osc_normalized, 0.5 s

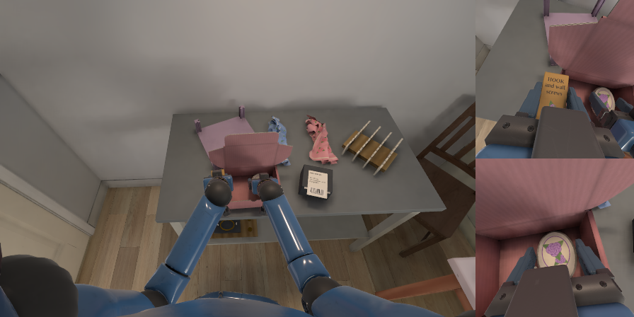R 597 -35 47, 63 12 -77, 19 -98 0, 80. L 542 128 131, 65 15 -74, 23 -97 0, 51. Base. Camera 104 8 891, 58 6 -81, 11 -99 0

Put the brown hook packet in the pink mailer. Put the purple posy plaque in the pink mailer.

[0.015, 0.004, -0.116, 0.000, 0.000, 0.000, -0.86, 0.068, 0.014, -0.049, 0.000, 0.000, 0.000, -0.04, 0.000, 0.000, 0.000]
